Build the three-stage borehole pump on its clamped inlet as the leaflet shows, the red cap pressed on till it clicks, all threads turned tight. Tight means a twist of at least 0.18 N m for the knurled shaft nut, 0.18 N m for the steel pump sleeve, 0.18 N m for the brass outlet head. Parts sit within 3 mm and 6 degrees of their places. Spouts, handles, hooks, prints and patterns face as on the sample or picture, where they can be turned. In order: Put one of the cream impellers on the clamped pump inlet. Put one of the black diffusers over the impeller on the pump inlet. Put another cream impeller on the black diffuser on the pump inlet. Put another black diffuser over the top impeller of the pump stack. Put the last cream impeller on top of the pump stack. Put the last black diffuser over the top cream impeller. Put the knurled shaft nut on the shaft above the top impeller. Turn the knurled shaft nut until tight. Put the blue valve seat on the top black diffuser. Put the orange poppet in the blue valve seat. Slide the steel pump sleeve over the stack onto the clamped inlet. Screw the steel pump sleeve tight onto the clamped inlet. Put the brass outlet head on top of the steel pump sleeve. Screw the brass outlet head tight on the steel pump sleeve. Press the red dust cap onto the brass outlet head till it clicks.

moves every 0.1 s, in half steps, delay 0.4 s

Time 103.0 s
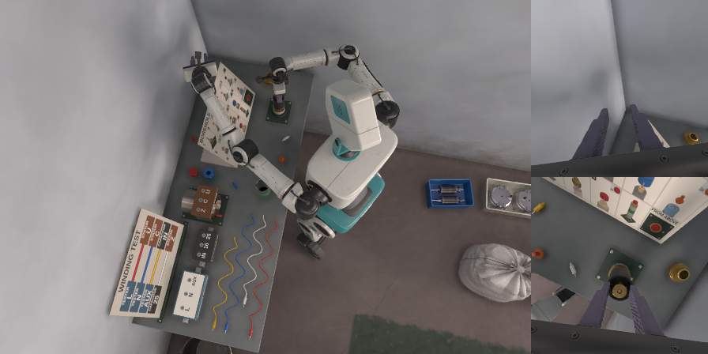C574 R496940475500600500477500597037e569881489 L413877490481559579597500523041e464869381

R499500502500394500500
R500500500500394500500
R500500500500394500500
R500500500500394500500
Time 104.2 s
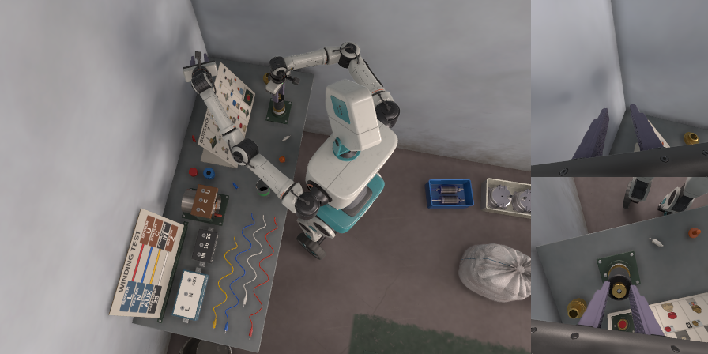C574 R496940475500600499454499411037e569879490 L413877490481559579597500523041e464869381

hold
hold
hold
hold
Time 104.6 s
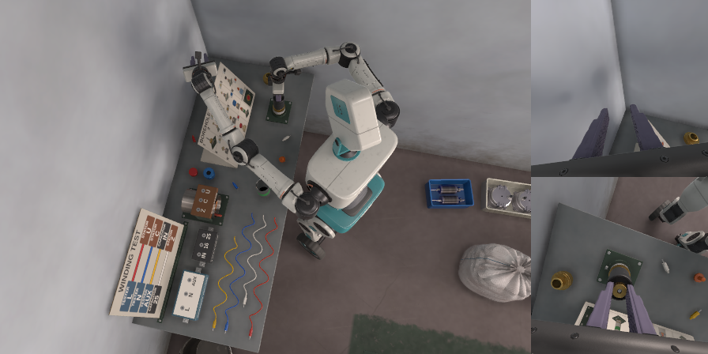C574 R496940475500600500500500400024e569879490 L413877490481559579597500523041e464869381

R500500500500546500500
R500500500500590500500
R500500500500604500500
R500500500500606500500
R500500500498606499500
R500500500498606499500
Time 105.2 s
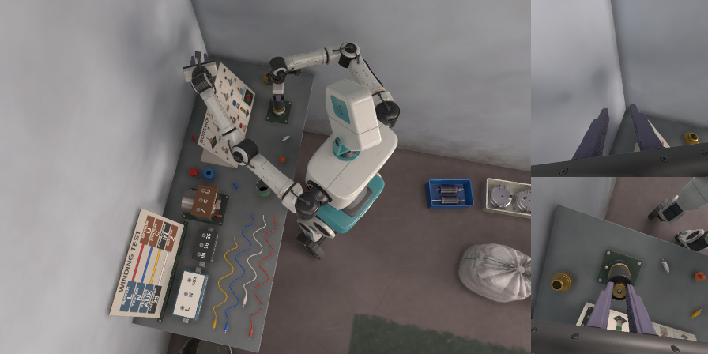C574 R496940475499600500487500401024e569879490 L413877490481559579597500523041e464869381

R500500500500606500500
R500500500500606500500
R500500500500606500500
R500500500500606500500
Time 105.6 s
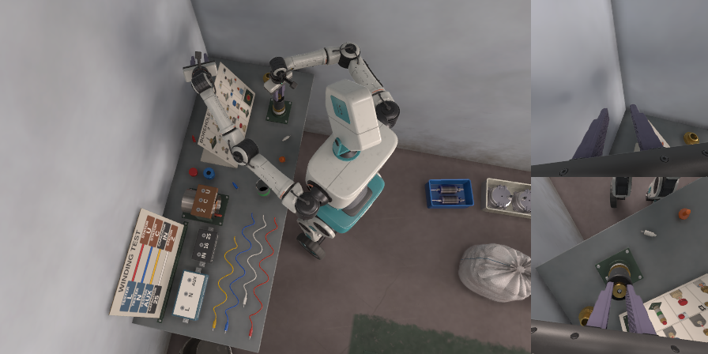C574 R496940475500600500420500440024e569879490 L413877490481559579597500523041e464869381

R500500500500606500500
R500500500500606500500
R500500500499606502500
R500500500499600502500
